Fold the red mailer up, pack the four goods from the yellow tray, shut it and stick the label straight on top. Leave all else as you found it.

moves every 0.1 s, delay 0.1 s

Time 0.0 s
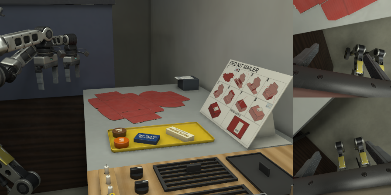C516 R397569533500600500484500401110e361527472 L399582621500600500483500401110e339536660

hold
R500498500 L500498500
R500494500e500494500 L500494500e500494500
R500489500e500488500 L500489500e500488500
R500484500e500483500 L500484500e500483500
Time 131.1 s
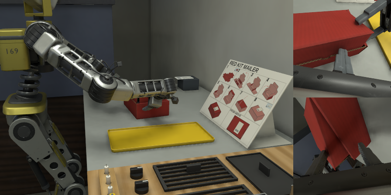C516 R499594557456550575491580441076e465557475 L482592571576564488484500401000e416562646

hold
L500500500
L493494501e501496504
R500502500500500499500 L484487503
R501505500499499494500 L480484503
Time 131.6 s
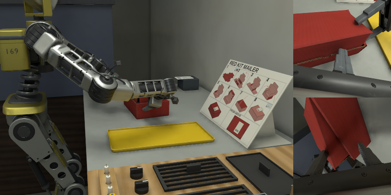C516 R499594557456550575491580441076e465557475 L480590572576564488484500401000e416561646

R502509501497498489495 L482485503
R503511501497498487500e499496494 L489490502
R503511501497499486500
R502512501498499485500
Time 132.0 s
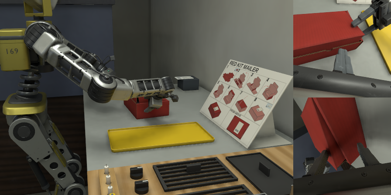C516 R500597557463558572505579439072e464556474 L473585573576564488484500401000e414560649

R502513501498500485496 L501500502
R502512501499500486500 L502500513504500500500
R502511501500500487500 L503499528508501500510
R501508501500500492500 L504498545511502499500e485478530
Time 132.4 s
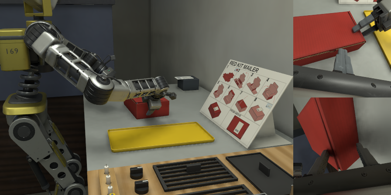C516 R501602557476566571522575438068e462557470 L474585576576565490484504401000e414559650

R500502500 L505498558514502499515e478473536
R500493500 L506498565517502499500e473471536
R500482500 L507497566517502499506e470471532
R501468502 L507496566517502499500
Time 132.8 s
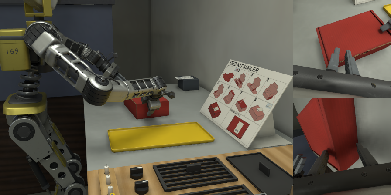C516 R501601557479567571526574438068e461557468 L476584602577564502481526405021e405549664

R501460504500499499491 L506497566517502499506
R502467507498490494500 L506497566517502498500
R502480510496480487489 L507496565517502498503
R503489513496475484500 L507496565517502499500e473480511
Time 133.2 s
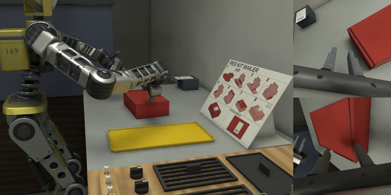C516 R502587559477570568537571440047e465552468 L479582630578561515479549416030e390538674

R504493514495473483490 L507496566517502499500e475481509
R504493515495472482500 L506496566517502499500
R504494516495472482490 L506496565517502498500
R506494516495473482500 L506495565517502498500
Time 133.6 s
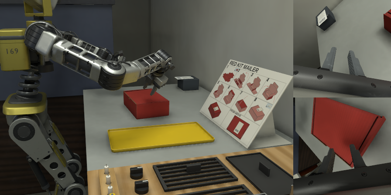C516 R503583566472581552574553459027e472547480 L481580659580554527477569432030e379530678

R506494516495473482489e512482528 L506496565517502499500
R506493516495473482500 L506495565517502499500
R507493515495473481492 L506495564517502498500
R507493516495473481500 L506495564517501498500
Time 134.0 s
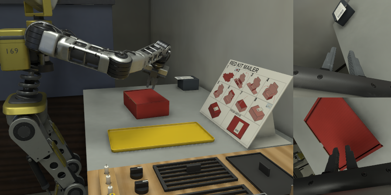C516 R506581573477591535596527492007e477540493 L484578687582544537476585452030e373528679

R507493516495473482493 L506495564517501499500
R507494514496477485500 L506495563516502499500e509504499
R506495511497482488500 L506495560516502498500e512509498
R499501499500502502500 L501500500499501499500
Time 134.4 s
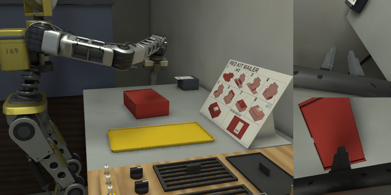C516 R509578579490597523596504527000e479534503 L486577708582535545477593470030e374529679

R497502495
R499502496501505503500 L501500500500501500500
hold
hold
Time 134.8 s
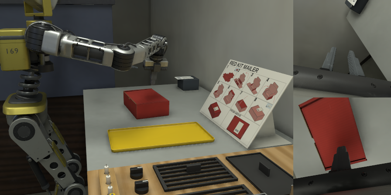C516 R508578578488596524597507522000e479534503 L486577709583535544477593470030e374529679

hold
B502500491
B505500475
R501501499 L502500498 B508500457
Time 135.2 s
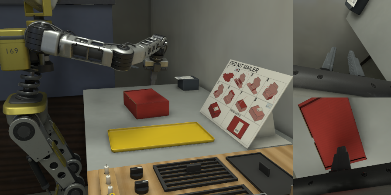C516 R509578576488596524598507520000e479535502 L489577707584535542476593471030e375529679

R501501498 L503500497 B510499445
B511499439
R500500499 B511499440
L500500500 B509500448
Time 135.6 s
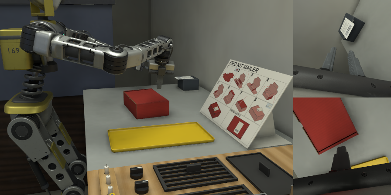C516 R516578554493596526600507504000e474535488 L519577687590535528472593475030e399529678

B507500463
L499500501 B504500481
R500500502 L498500502
R500500502 L498500502
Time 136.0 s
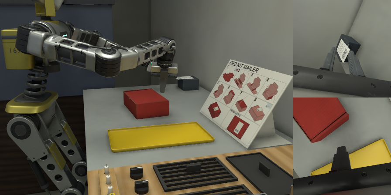C516 R519578541495596527600507494000e470535477 L534577673592535519469593478030e418529676

hold
hold
hold
hold
L505504509503501499500
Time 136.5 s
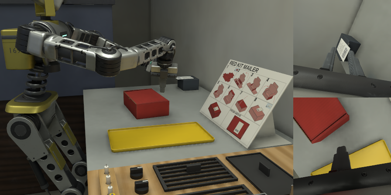C516 R519578542495596527600507495000e470535478 L533577674592535519469593478030e417529676

L510508519505501498500
L515513528508502497500
L517514532509503496500
L514514528508502497500
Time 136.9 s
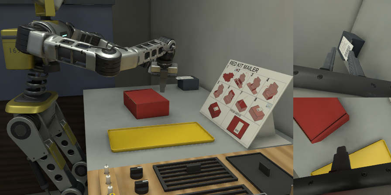C516 R519578542495596527600507494000e470535478 L537580681593531520472595485030e420533674

L509511521506501498500
L504506511
hold
hold
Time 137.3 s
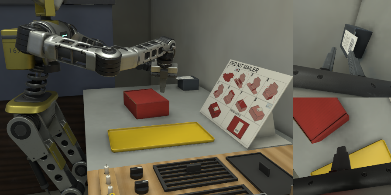C516 R519578542495596527600507494000e470535478 L541585691594526520474596494030e423543670

hold
L505507501
L510514501501500499500
L512516500
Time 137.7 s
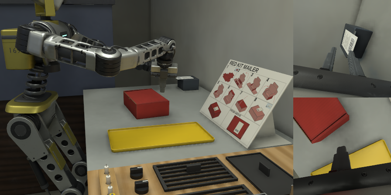C516 R519578542495596527600507494000e470535478 L542585691594526520475597494030e424545669

L510513503
L508512505
L507514505500499501500
L510510505
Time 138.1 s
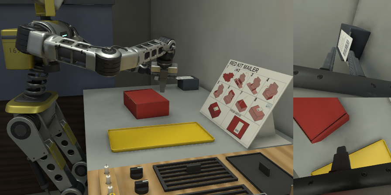C516 R519578542495596527600507494000e470535478 L547591692595525520475597495030e429560657

L514503507
L514505503
L510503499500500500500
L504501498
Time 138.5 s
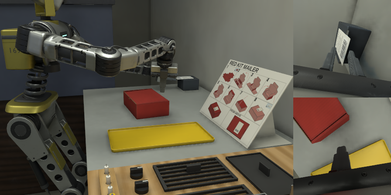C516 R519578542495596527600507494000e470535478 L551595694594526521475597495030e440559647

hold
L500500501500500500500
hold
L500500500500500500470
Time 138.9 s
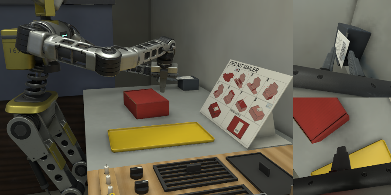C516 R519578542495596527600507494000e470535478 L552595693594526520474597495030e442558646

hold
hold
hold
hold
